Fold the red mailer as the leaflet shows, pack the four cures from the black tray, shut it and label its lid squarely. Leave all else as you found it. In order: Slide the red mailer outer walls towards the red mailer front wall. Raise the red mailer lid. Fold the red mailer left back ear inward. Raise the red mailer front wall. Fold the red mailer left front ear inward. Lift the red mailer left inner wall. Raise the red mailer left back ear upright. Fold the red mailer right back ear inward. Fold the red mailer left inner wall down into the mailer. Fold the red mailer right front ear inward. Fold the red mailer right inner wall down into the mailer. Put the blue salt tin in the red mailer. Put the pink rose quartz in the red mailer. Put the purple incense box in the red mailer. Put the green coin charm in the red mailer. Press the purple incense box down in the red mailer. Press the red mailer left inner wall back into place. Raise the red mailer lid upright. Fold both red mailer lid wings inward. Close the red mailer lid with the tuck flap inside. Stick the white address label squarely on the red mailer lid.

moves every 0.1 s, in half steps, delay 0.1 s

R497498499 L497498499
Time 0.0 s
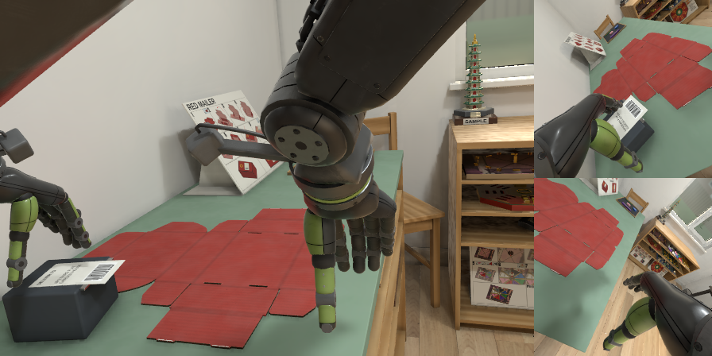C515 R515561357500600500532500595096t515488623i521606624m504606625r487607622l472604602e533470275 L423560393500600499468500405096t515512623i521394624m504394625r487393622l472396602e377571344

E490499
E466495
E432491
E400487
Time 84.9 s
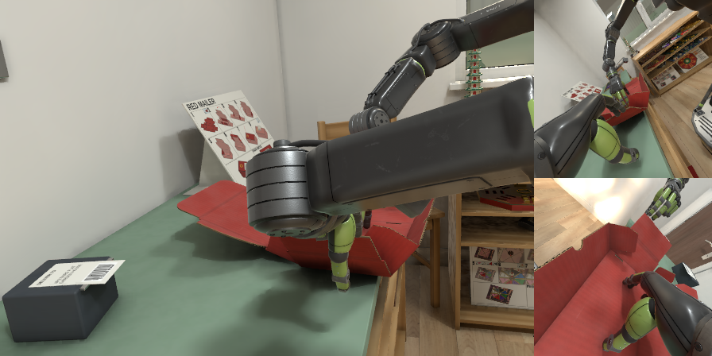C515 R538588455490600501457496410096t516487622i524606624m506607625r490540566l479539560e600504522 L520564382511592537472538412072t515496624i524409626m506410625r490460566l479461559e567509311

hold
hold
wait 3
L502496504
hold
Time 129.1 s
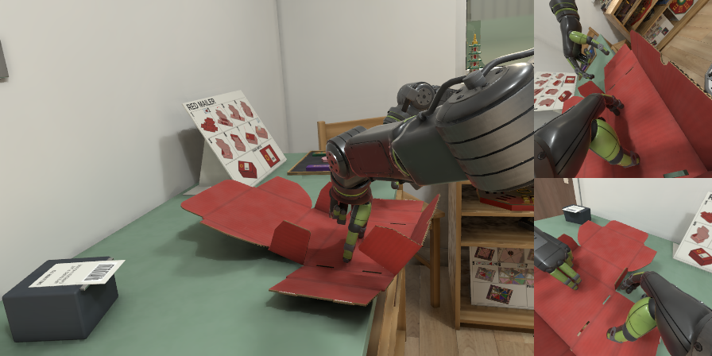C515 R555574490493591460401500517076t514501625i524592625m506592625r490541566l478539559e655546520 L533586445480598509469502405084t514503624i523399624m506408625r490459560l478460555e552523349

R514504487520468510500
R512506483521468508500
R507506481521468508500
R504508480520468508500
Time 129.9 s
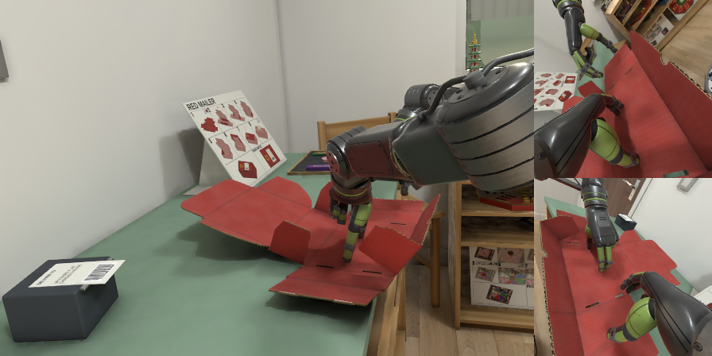C515 R559577483492599487406488467076t514501625i524592625m506592625r490541566l478539559e654542524 L533586445480598509469502405084t514503624i523399624m506408625r490459560l478460555e552523349

R491510482520470508500
R491512480520468508500
R490512483520468510500
R489512485520468510500
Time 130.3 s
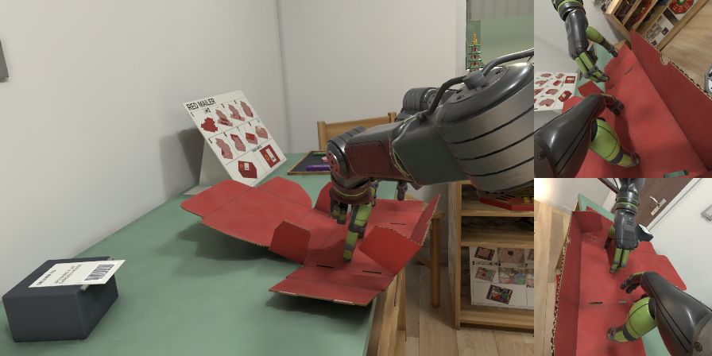C515 R557580480487599500417489445076t514501625i524592625m506592625r490541566l478539559e650542524 L533586445480598509469502405084t514503624i523399624m506408625r490459560l478460555e552523349

R490514487521468508500
R489516490521470508500
R489518492520470510500
R489518496520468510500
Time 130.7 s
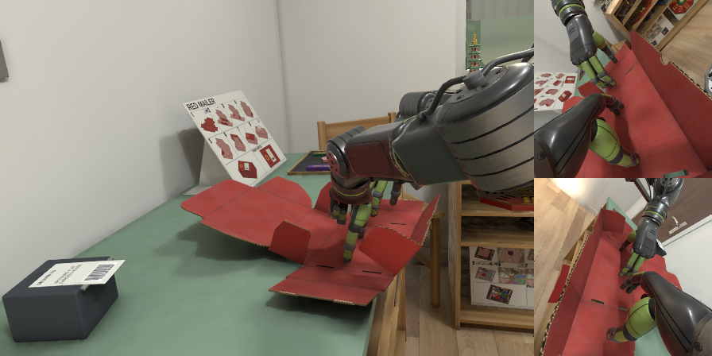C515 R555583477477596513435495424076t514501625i524592625m506592625r490541566l478539559e645541525 L533586445480598509469502405084t514503624i523399624m506408625r490459560l478460555e552523349

R490518498520470508500
R491522500512482506500
R492526502503494501500 L498528490
R494528501 L498502490
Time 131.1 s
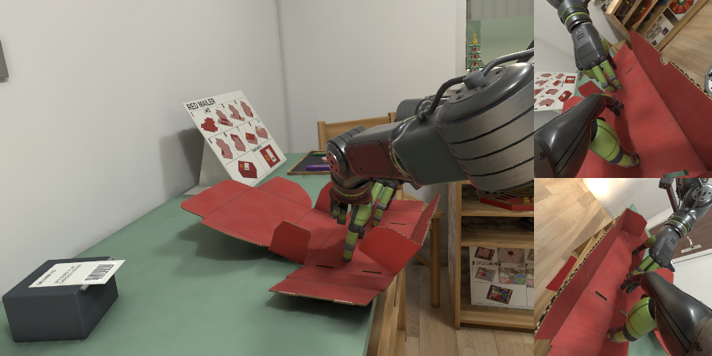C515 R553587477470594518447500415076t514501625i524592625m506592625r490541566l478539559e643540525 L533586445480598509469502405084t514503624i523399624m506408625r490459560l478460555e552523349

R495532504i500501501 L498470490
L496430491
R500532509t501500500i500505501 L494402487500498500500t500504500i500501500m500498500r500500502l500501502
Ri500505501 L495404471505492497500e494454454
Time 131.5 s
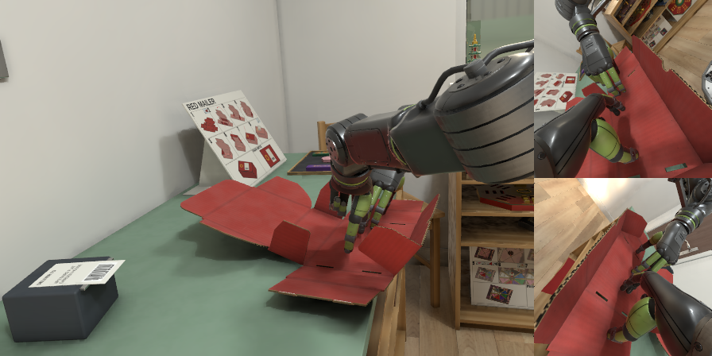C515 R552587477469594515448496415074t514501625i523589625m506592625r490541566l478539559e644540525 L533576443480598507469501405074t515496625i524406626m506408625r490459560l478460555e550517346

Ri500506501 L493418457512486497500t500504499m500498500r500500502
Ri500507500 L490440436519478498500r500500502l501500502
R499532507i501507500 L486462418522474496500r500500502
Rt502500500i502507499 L485482408526472494500r500500502
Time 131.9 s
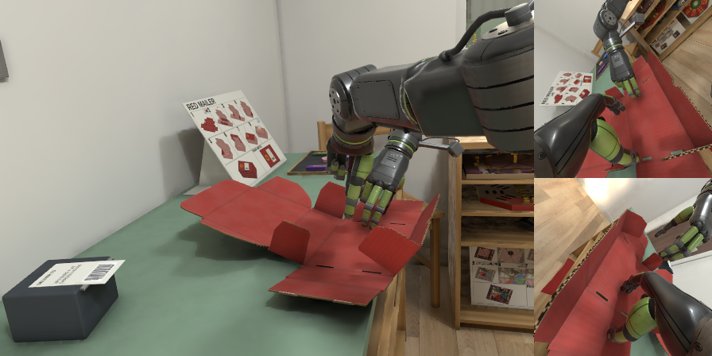C515 R552587477468594515448496415075t514502625i522590626m506592625r490541566l478539559e644540525 L532560432479597515481511402080t515501624i524406626m506406625r490459563l478461557e556511327

Ri502507499 L486494405526470494500r500500502l500500502
Ri503508499 L492504404526470494500
Rt502499500 L500510407526474494500r500501501
L505514422522478496500r500501501
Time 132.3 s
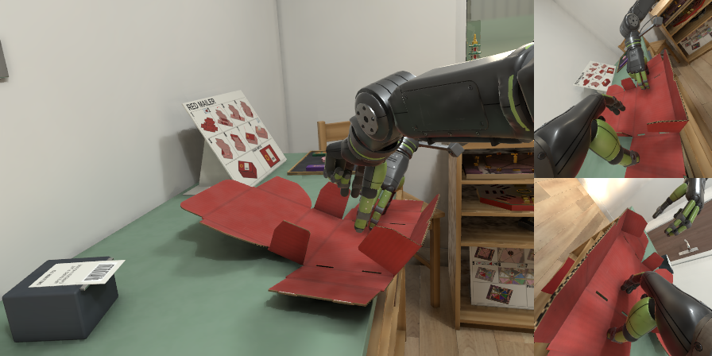C515 R552587477468594515448496415075t514502624i522591626m506592625r490541566l478539559e644540525 L530559412478593529502531405080t514501624i524406626m506406625r490459565l478461560e572506307

Ri503508499 L508514437517480499500
Rt502499500 L510514447514482498500
Ri504509499 L507514455514486496500
L506512466510490498500
